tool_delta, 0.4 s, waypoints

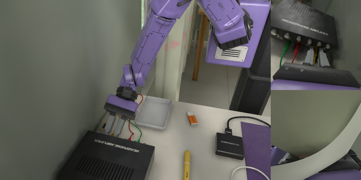R 135 187 890, -37 40 -84, -89 12 44, 94. L -81 501 456, -35 61 -72, -94 -17 31, 18. Camera 524, -1 58 81, 100 1 0

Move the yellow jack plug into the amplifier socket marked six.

R500500500 L498499498500499500482
